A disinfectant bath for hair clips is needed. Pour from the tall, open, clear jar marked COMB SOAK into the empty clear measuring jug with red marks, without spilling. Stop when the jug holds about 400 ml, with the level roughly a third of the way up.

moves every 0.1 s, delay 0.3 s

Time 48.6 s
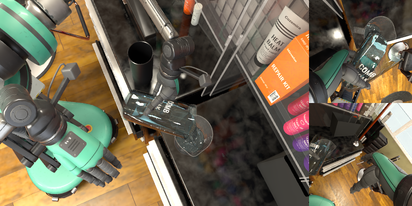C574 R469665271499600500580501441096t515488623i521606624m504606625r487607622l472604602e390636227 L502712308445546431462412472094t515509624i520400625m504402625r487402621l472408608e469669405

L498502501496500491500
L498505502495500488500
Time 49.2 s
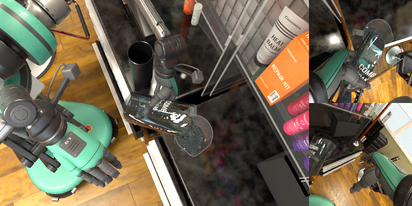C574 R469665271499600500580501441096t515488623i521606624m504606625r487607622l472604602e390636227 L502715308451549428449417477094t515509624i520400625m504402625r487402621l472408608e466673408

L495504502494500486500
L494503503494500488500
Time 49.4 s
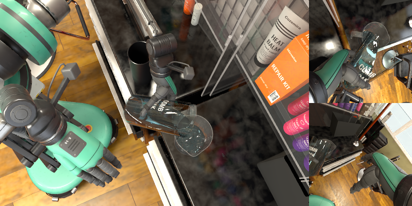C574 R469665271499600500580501441096t515488623i521606624m504606625r487607622l472604602e390636227 L502717308458551425439423482094t514509624i520400625m504402625r487402621l472408608e463677412

L494502503495500490500
L493501503496500492500
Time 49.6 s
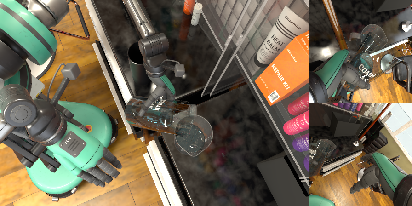C574 R469665271499600500580501441096t515488623i521606624m504606625r487607622l472604602e390636227 L502719308464552423431430486094t513509624i520400625m504402625r487402621l472408608e460682415

L494500502497500494500
L496499502498500496500
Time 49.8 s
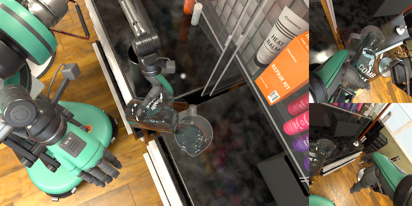C574 R469665271499600500580501441096t515488623i521606624m504606625r487607622l472604602e390636227 L501720309468551420424436489094t513509623i520400625m504402625r487402621l472408608e455686418

hold
hold
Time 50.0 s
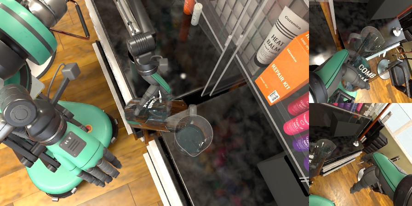C574 R469665271499600500580501441096t515488623i521606624m504606625r487607622l472604602e390636227 L500721309471551419421440490094t513509623i520400625m504402625r487402621l472408608e452690420

hold
hold
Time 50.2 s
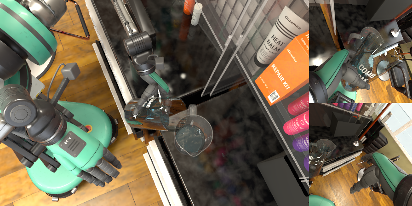C574 R469665271499600500580501441096t515488623i521606624m504606625r487607622l472604602e390636227 L499721309473551418419442491094t513509623i520400625m504402625r487402621l472408608e450692421

hold
hold
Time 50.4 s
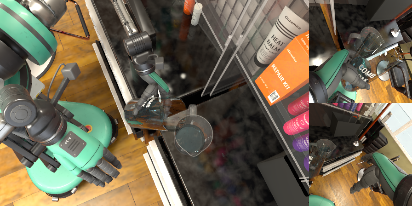C574 R469665271499600500580501441096t515488623i521606624m504606625r487607622l472604602e390636227 L499721309473551418419442491094t513509623i520400625m504402625r487402621l472408608e450692421

hold
hold
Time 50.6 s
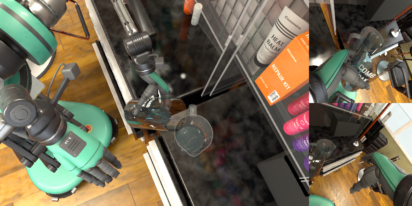C574 R469665271499600500580501441096t515488623i521606624m504606625r487607622l472604602e390636227 L500721309473551418419442491094t513509623i520400625m504402625r487402621l472408608e450692421

hold
hold
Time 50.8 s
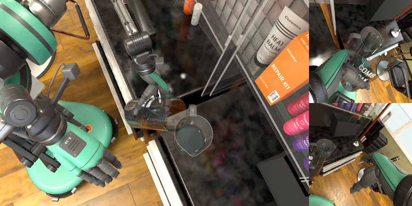C574 R469665271499600500580501441096t515488623i521606624m504606625r487607622l472604602e390636227 L499721309473551418419442491094t513509623i520400625m504402625r487402621l472408608e450692420

hold
hold
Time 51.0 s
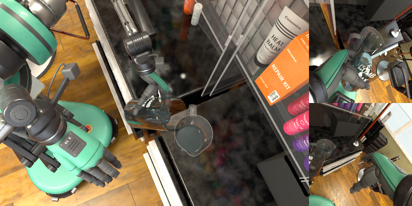C574 R469665271499600500580501441096t515488623i521606624m504606625r487607622l472604602e390636227 L500721309473551418419442491094t513509623i520400625m504402625r487402621l472408608e450692420

hold
hold
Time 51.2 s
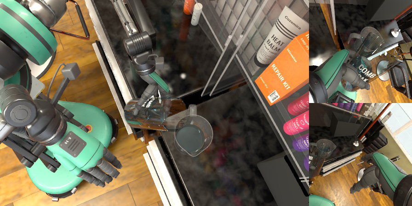C574 R469665271499600500580501441096t515488623i521606624m504606625r487607622l472604602e390636227 L500721309473551418419442491094t513509623i520400625m504402625r487402621l472408608e450692420

hold
hold
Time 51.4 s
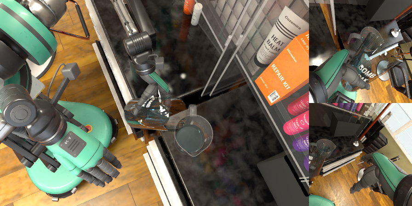C574 R469665271499600500580501441096t515488623i521606624m504606625r487607622l472604602e390636227 L500721309473551418419442491094t513509623i520400625m504402625r487402621l472408608e450692420

L499497500501500502500
L500496499502499504500
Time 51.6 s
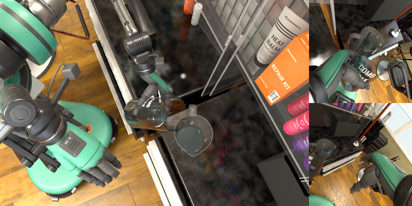C574 R469665271499600500580501441096t515488623i521606624m504606625r487607622l472604602e390636227 L500721309473551418419442491094t513509623i520400625m504402625r487402621l472408608e450692420

L502495497503499507500
L503494496504500510500
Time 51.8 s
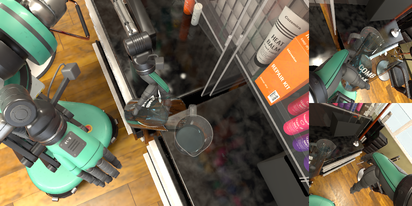C574 R469665271499600500580501441096t515488623i521606624m504606625r487607622l472604602e390636227 L499721309473551418419442491094t513509623i520400625m504402625r487402621l472408608e450692420

L504493496505500512500
L504491497505500513500
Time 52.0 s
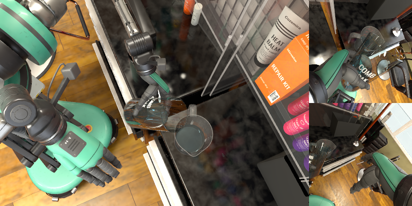C574 R469665271499600500580501441096t515488623i521606624m504606625r487607622l472604602e390636227 L500721309471551419422439489094t513509623i520400625m504402625r487402621l472408608e451691420

L502490498505500513500
L501490499506500513500
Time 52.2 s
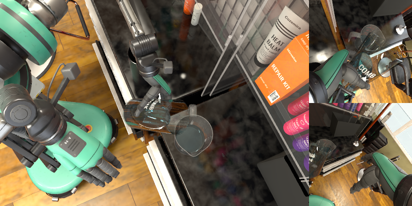C574 R469665271499600500580501441096t515488623i521606624m504606625r487607622l472604602e390636227 L501720308466551421429431487094t513509623i520400625m504402625r487402621l472408608e457685417

L500490500506500513500
L499490500505500512500
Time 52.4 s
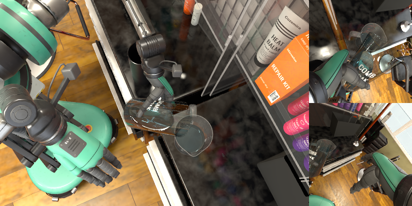C574 R469665271499600500580501441096t515488623i521606624m504606625r487607622l472604602e390636227 L501719307462550422434426485094t513509623i520400625m504402625r487402621l472408608e459683416

L499491500504500511500
L499492501504500510500
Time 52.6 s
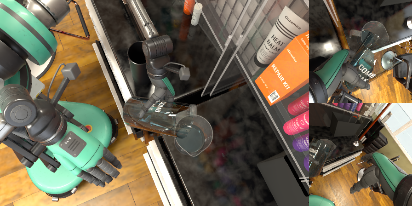C574 R469665271499600500580501441096t515488623i521606624m504606625r487607622l472604602e390636227 L501717307457550425442421481094t513509623i520400625m504402625r487402621l472408608e462678413

L499493501503500508500
L500493500503500507500
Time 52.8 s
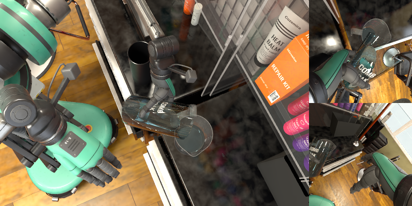C574 R469665271499600500580501441096t515488623i521606624m504606625r487607622l472604602e390636227 L501715307453548426449417479094t513509624i520400625m504402625r487402621l472408608e465675410

L501493500503500506500
L500494500502500505500
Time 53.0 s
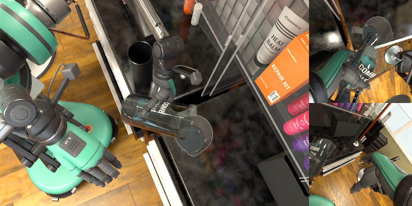C574 R469665271499600500580501441096t515488623i521606624m504606625r487607622l472604602e390636227 L500714307449546428456414476094t514509624i520400625m504402625r487402621l472408608e467671408

L499495500501500504500
L499496501
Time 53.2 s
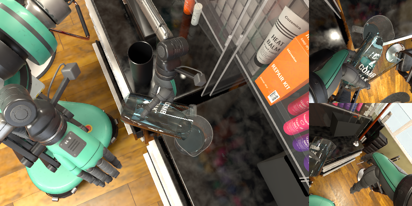C574 R469665271499600500580501441096t515488623i521606624m504606625r487607622l472604602e390636227 L501713307447546429459412474094t514509624i520400625m504402625r487402621l472408608e468670407

hold
L500497501500500501500
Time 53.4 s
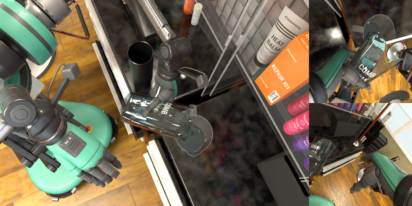C574 R469665271499600500580501441096t515488623i521606624m504606625r487607622l472604602e390636227 L501713307445544429462411473094t514509624i520400625m504402625r487402621l472408608e469669405

hold
L499497500
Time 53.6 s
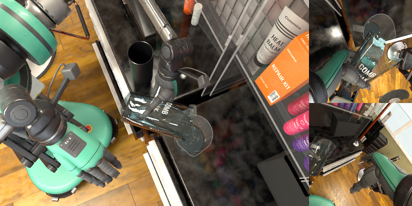C574 R469665271499600500580501441096t515488623i521606624m504606625r487607622l472604602e390636227 L501712307445544429464411473094t514509624i520400625m504402625r487402621l472408608e469668405

L499498500500500498500
L498499500499500495500
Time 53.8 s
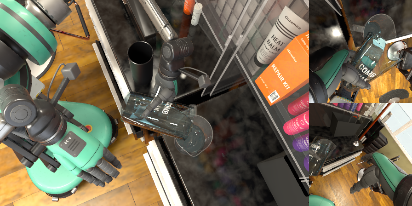C574 R469665271499600500580501441096t515488623i521606624m504606625r487607622l472604602e390636227 L501712307444544429464411473094t514509624i520400625m504402625r487402621l472408608e469668405

L498503501497500491500
L498505502495500488500
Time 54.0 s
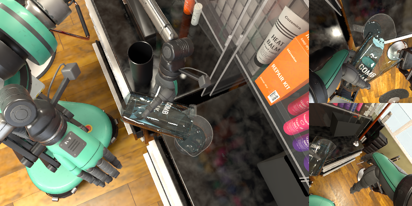C574 R469665271499600500580501441096t515488623i521606624m504606625r487607622l472604602e390636227 L501712307445544429464411473094t515509624i520400625m504402625r487402621l472408608e469668405

L499506502493500485500
L499506501493500484500
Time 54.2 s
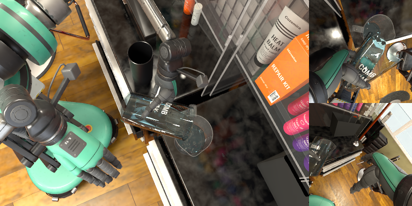C574 R469665271499600500580501441096t515488623i521606624m504606625r487607622l472604602e390636227 L501713307447546429460412474094t515509624i520400625m504402625r487402621l472408608e468669405

L499505500493500484500
L498504500494500484500
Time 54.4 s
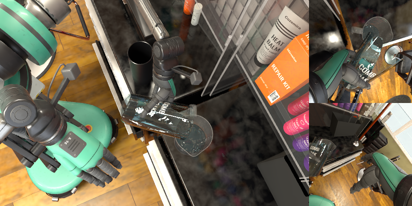C574 R469665271499600500580501441096t515488623i521606624m504606625r487607622l472604602e390636227 L501716307453548426448417479094t514509624i520400625m504402625r488402621l472408608e465674410

L496504502494500485500
L494504503495500487500e483518512
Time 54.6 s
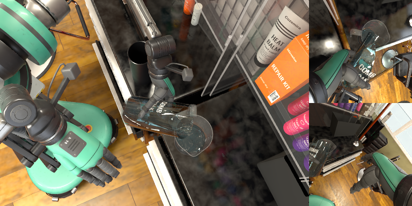C574 R469665271499600500580501441096t515488623i521606624m504606625r487607622l472604602e390636227 L501717307457549424440422482094t514509624i520400625m504402625r487402621l472408608e463677412

L493502503496500489500
L493500503496500491500
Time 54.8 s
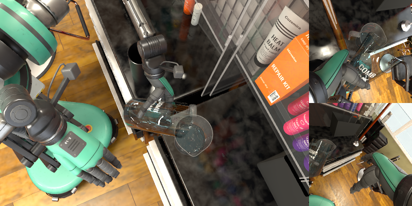C574 R469665271499600500580501441096t515488623i521606624m504606625r487607622l472604602e390636227 L501719307464551422431429486094t514509624i520400625m504402625r487402621l472408608e460682415

L495498502497500494500
L496499501499500497500
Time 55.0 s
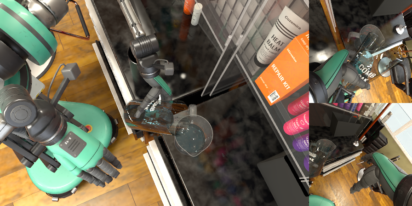C574 R469665271499600500580501441096t515488623i521606624m504606625r487607622l472604602e390636227 L500720307469551420425435488094t513509624i520400625m504402625r487402621l472408608e456686417

hold
L499498501
